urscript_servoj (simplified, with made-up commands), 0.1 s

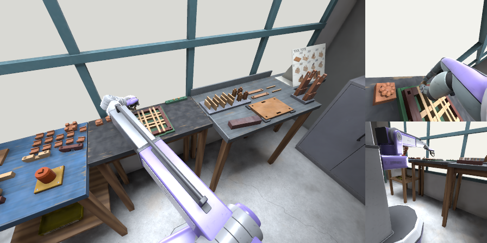R joints -18 94 233 -52 -70 71, 858 112 892, 23 -23 -95, 67 -67 32, 0, tips 15 39 121, 15 64 122, 7 32 71, -8 28 64, -17 31 57. Torso joints 502. Base. Camera 32 138 1487, 67 -30 -68, -41 -91 0
servoj([-0.3145, 1.6351, 0.233, -0.8989, -1.2265, 1.2387])
rq_move(255)
set_thumb([0.015, 0.039, 0.121])
set_index([0.015, 0.064, 0.122])
set_middle([0.007, 0.032, 0.071])
set_ring([-0.008, 0.028, 0.064])
set_little([-0.017, 0.031, 0.057])
set_torso([0.502])
set_base([0.000, 0.000, 0.0000])

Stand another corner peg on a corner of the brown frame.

servoj([-0.3641, 1.6130, 0.235, -0.9583, -1.2441, 1.2980])
set_thumb([0.016, 0.047, 0.119])
set_index([0.017, 0.057, 0.121])
set_ring([-0.008, 0.028, 0.063])
set_little([-0.016, 0.031, 0.058])
set_base([0.000, 0.000, 0.0001])
